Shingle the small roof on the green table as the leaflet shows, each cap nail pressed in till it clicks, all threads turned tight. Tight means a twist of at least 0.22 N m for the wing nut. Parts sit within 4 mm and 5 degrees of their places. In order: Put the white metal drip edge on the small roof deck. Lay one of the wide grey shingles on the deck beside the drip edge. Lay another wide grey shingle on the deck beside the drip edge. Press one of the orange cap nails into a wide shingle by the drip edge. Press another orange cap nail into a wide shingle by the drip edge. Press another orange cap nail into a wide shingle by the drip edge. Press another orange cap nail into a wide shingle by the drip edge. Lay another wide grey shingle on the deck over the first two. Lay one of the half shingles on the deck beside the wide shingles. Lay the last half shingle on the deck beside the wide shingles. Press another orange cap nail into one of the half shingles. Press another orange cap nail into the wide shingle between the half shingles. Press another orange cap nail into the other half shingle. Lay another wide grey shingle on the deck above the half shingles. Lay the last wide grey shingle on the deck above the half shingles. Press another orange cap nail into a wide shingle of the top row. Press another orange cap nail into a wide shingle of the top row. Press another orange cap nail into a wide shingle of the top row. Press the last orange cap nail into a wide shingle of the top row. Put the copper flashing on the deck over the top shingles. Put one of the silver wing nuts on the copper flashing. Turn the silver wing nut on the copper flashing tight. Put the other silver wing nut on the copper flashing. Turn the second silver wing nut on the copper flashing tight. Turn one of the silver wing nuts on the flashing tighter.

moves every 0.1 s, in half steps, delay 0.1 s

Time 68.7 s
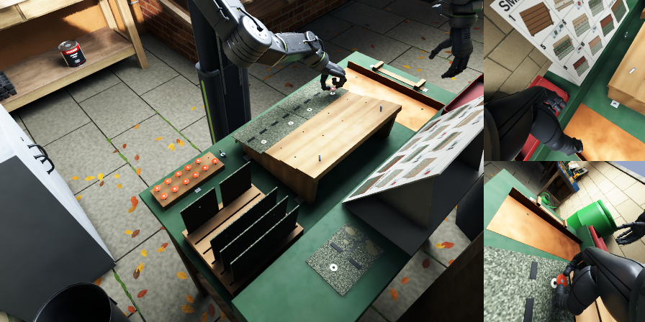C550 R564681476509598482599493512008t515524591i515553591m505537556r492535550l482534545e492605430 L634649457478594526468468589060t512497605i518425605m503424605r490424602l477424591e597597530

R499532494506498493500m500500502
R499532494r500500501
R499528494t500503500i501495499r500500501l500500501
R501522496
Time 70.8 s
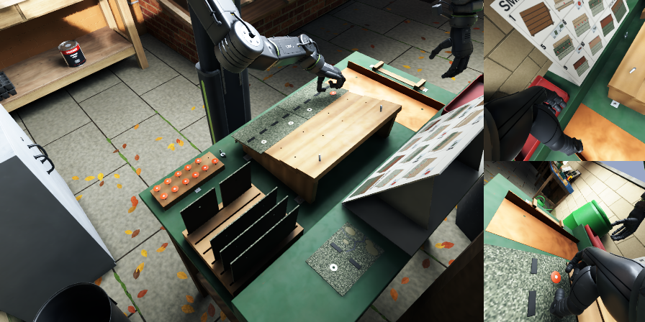C550 R559679473512598486599489505016t513519590i514559591m505536562r492533555l482533549e484606425 L634649457478594526468468589060t512497605i518425605m503424605r490424602l477424591e597597530

R388496444506544499500t501508498i501492498m500500498r500501498l500500499e401514466
R383502439506546499500t501500500i500499500m500501500r499500500l501500500e396512470
R381504438506546501500t501499501i500502501m500500501r500500501l500500501e393506476
R381504438506546501500e392500480
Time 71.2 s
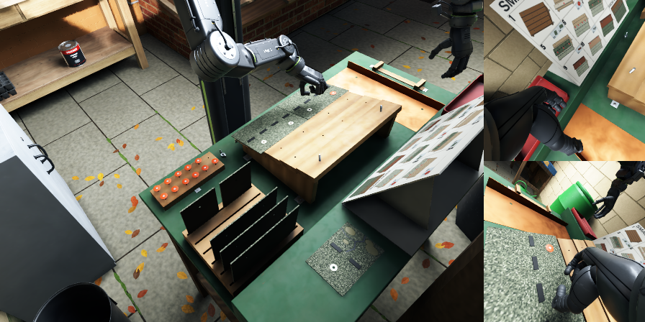C550 R540678463509599487597489480011t514522589i515555590m505537561r492534554l482533549e466608419 L634649457478594526468468589060t512497605i518425605m503424605r490424602l477424591e598597530

R383504439506548501500e393496484
R383504437506548499500e392490488
R381502438506548499500e393484492
R381502438506548499500e395478495
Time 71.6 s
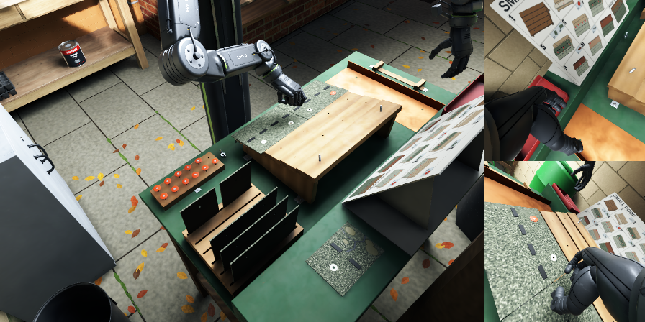C550 R518678451505599490586491451016t515520591i514559592m505536563r492534556l482533550e448606417 L634649457478594526468468589060t512497605i518425605m503424605r490424602l477424591e597597530

R381502438506548501500e400472498
R383504439506548501500e403466501
R383504437506546501500e406460506
R383504439506546501500e410456508
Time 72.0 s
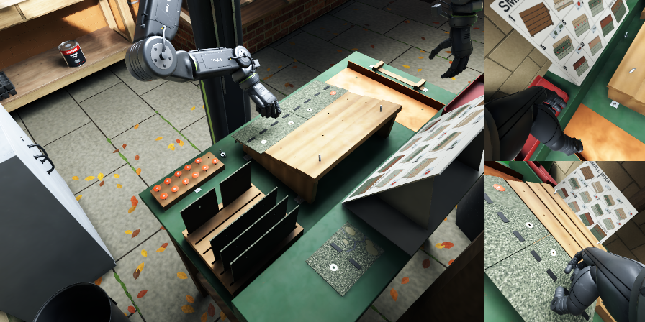C550 R501679442503600492572493431016t515520591i514559592m505536563r492534556l482533550e430601417 L634649457478594526468468589060t512497605i518425605m503424605r490424602l477424591e597597529

R385502439506546501500e416452510
R385502439506546501500e422450511
R385502439504548499500e423446513
R383502439504548499500e431444515
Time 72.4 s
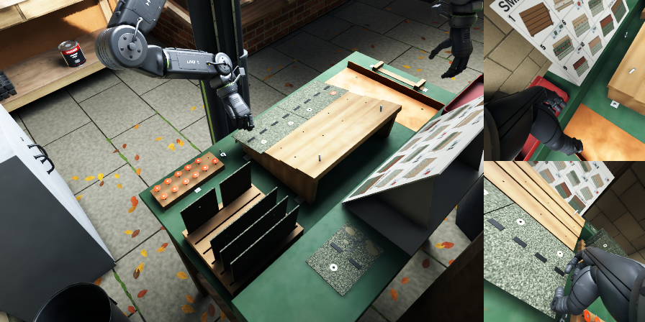C550 R481679431501600496551496414016t515520591i514559592m505536563r492534556l482533550e416592419 L634649457478594526468468589060t512497605i518425605m503424605r490424602l477424591e597597529

R383502439504546501500
R386510440506540501500
R390520441504534501500
R401534449504522501500
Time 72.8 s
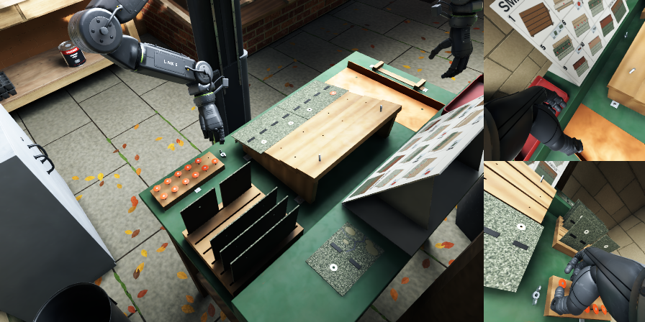C550 R462681421500600499527499404016t515520591i514559592m505536563r492534556l482533550e406583422 L634649457478594526468468589060t512497605i518425605m503424605r490424602l477424591e597597529

R415544456502512500500
R441542470
R465534484
R485518495
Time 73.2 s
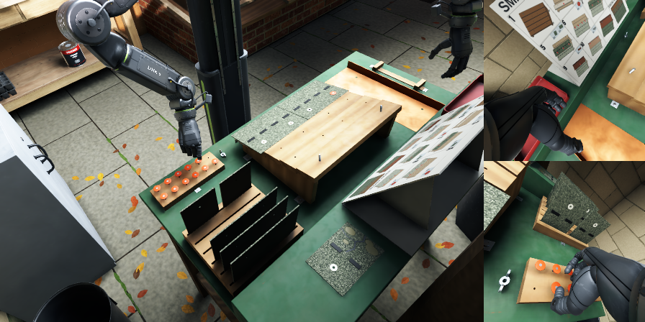C550 R448688413501600501520500402016t515520591i514559592m505536563r492534556l482533550e404582423 L634649457478594526468468589060t512497605i518425605m503424605r490424602l477424591e597597529

R494508501
hold
hold
hold
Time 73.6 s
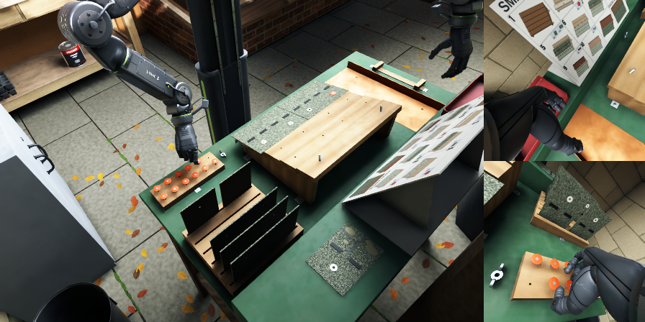C550 R447689413500600500520500402016t515520591i514559592m505536563r492534556l482533550e404582423 L634649457478594526468468589060t512497605i518425605m503424605r490424602l477424591e597597529

hold
hold
R503500503
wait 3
R500498502
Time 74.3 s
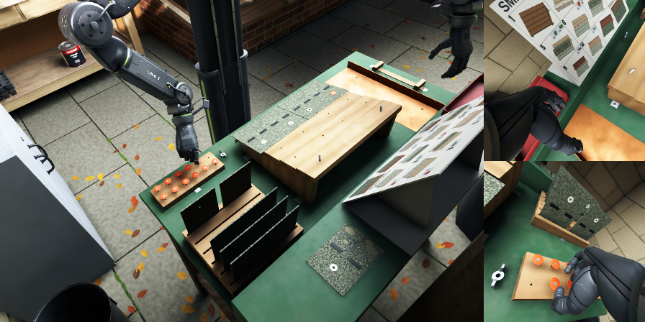C550 R448689413500600500520500402016t515520591i514559592m505536563r492534556l482533550e404583423 L634649457478594526468468589060t512497605i518425605m503424605r490424602l477424591e597597529

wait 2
R500504502
R500510502
R500520502498502500500
R499526504
R501524504
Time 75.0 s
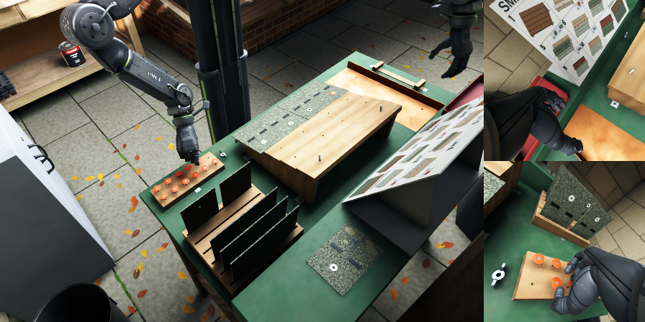C550 R448692413500600500519500402016t515520591i514559592m505536563r492534556l482533550e406585423 L634649457478594526468468589060t512497605i518425605m503424605r490424602l477424591e597597529

R501520504500500502500
hold
hold
hold
